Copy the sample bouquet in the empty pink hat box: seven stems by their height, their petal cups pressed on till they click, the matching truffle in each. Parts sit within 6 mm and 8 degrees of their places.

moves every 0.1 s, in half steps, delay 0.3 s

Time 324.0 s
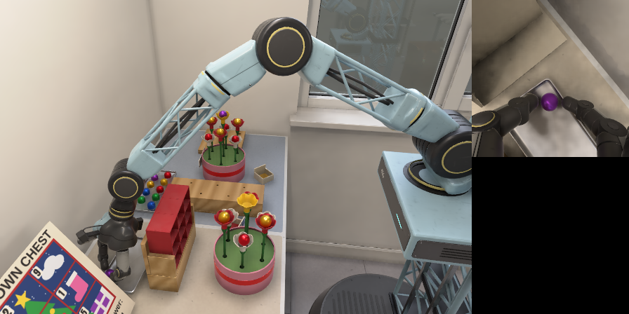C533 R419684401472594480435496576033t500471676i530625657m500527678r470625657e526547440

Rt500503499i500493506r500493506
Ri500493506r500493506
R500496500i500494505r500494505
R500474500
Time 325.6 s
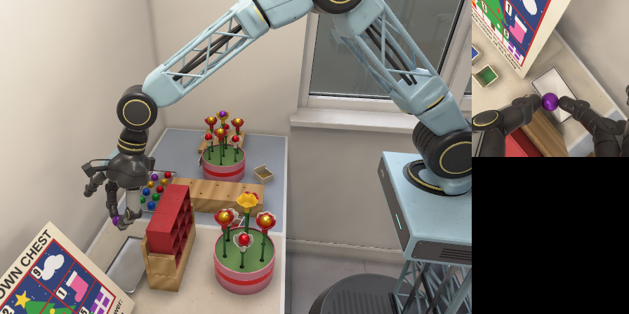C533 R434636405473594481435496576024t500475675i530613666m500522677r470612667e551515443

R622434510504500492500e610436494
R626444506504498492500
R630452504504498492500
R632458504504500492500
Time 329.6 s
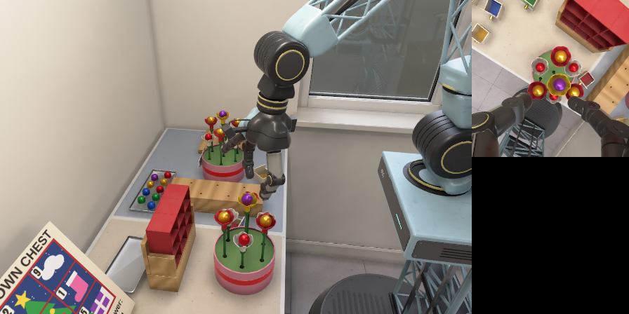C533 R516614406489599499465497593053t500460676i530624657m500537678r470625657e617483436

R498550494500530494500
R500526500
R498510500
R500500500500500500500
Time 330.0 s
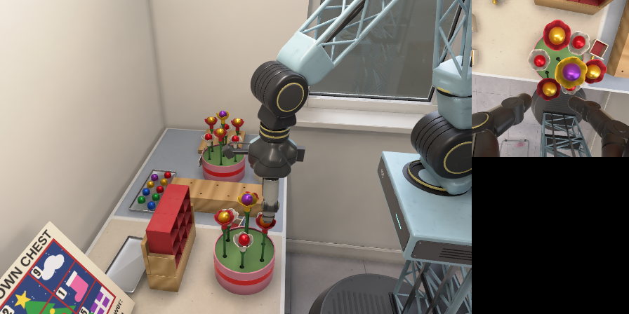C533 R520626402499600504506496600054t500460676i530624657m500537678r470625657e606485434

R500498500
hold
hold
hold
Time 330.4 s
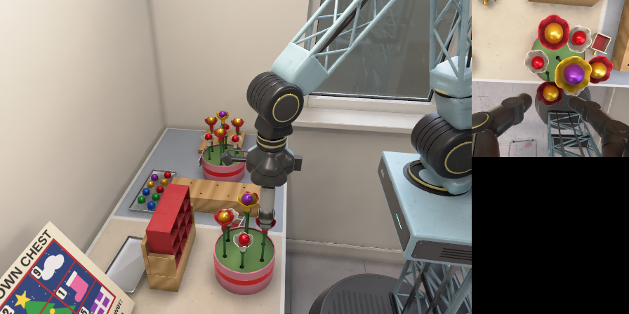C533 R520630401500600504512496599054t500460676i530624657m500537678r470625657e602486433

R500516500
R500532500
R500540500
R500534500
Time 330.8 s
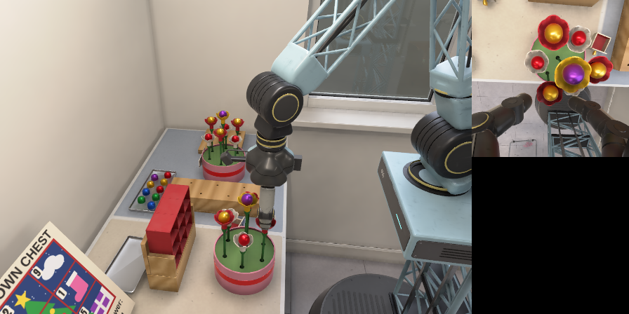C533 R520630401500600504512496599054t500460676i530624657m500537678r470625657e602486433

R502518500
hold
R500500502
hold
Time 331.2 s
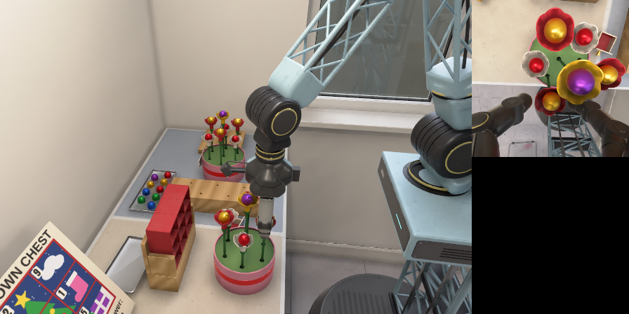C533 R520637401500600504512496599054t500460676i530624657m500537678r470625657e597488433

hold
hold
Rt500503500m500497500
Rt500505500m500495500
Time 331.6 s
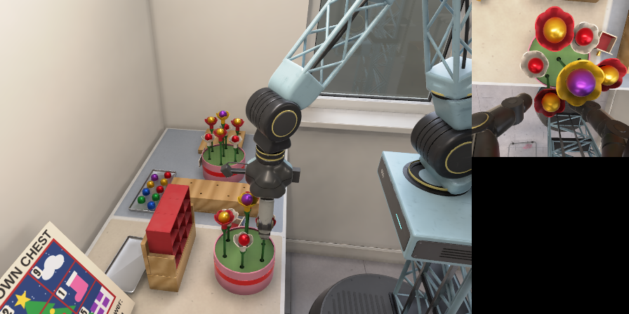C533 R520638402500600504512496599054t500460676i530624657m500537678r470625657e596488433

hold
Rt500505500m500495500
Rt500501500m500498500
Rt500502499i500495504m500496499r500495504
R500500496i500493506r500493506
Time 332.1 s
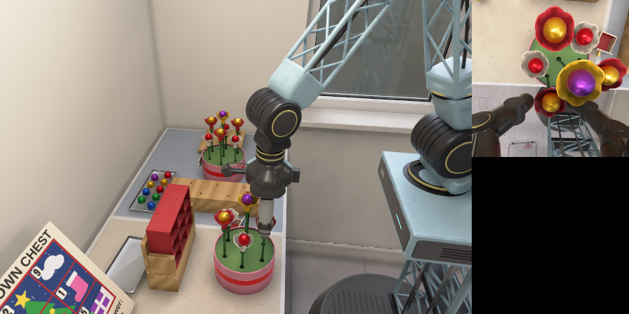C533 R520637402500600504512496599047t500464676i530624657m500534678r470625657e596488433

R496500492t500503499i500492506m500495499r500493506
R494500490i500493506r500493505
R494500488i500493505r500493505
R496498490t500502500i500499501m500498500r500499501
Rt500499500i500504497m500501500r500504497
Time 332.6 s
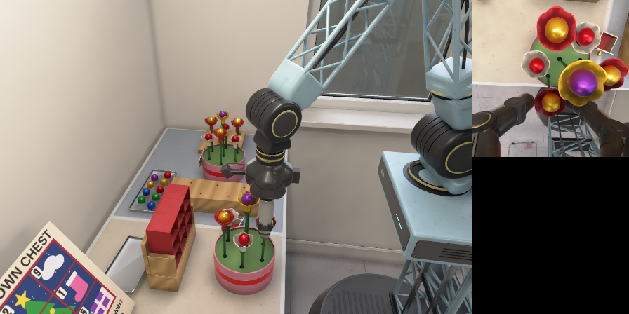C533 R520638401500600504512496599046t500464676i530618662m500533678r470619662e596488432

Ri500505496
R500500500t500498500
Rt500498500m500500499
Rt500498500
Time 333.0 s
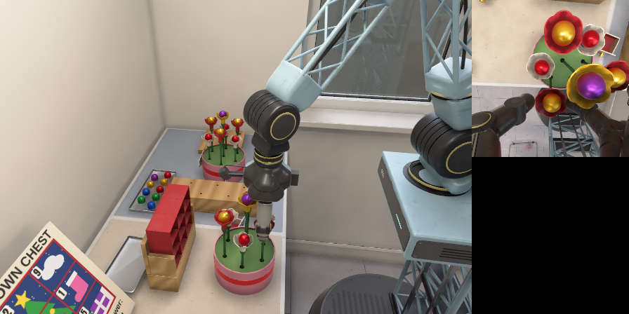C533 R519637399500600504512496599047t500464676i530615665m500534678r470615664e595489432

hold
Rm500499500
hold
hold
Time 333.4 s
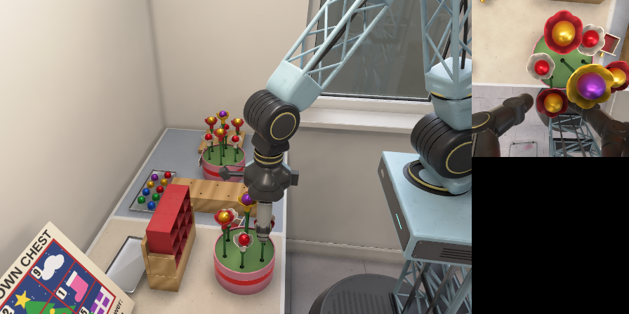C533 R519637399500600504512496599052t500462676i530618662m500537678r470618662e595489432

R500476500t500499500m500499500
R500450500500496498500
R500434496500480490500
R496434490500462480500t500499500i500503498m500501500r500503498e498500514
R486448476503442472500i500505496r500505496
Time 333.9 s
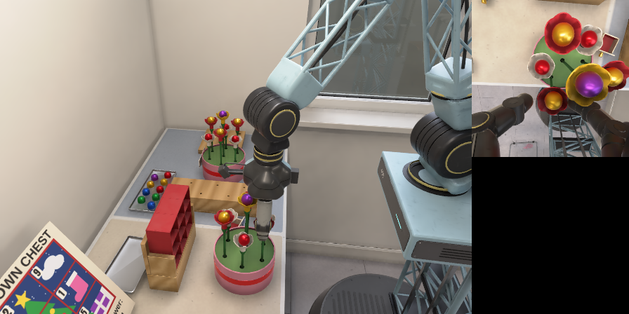C533 R519634399500600504512496599052t500461676i530618662m500537678r470618662e596488432

R481468464507428464500i500505496r500505496
R471496455511426464500
R463518455515428466500i500502498r500502498
R461534463519428468500
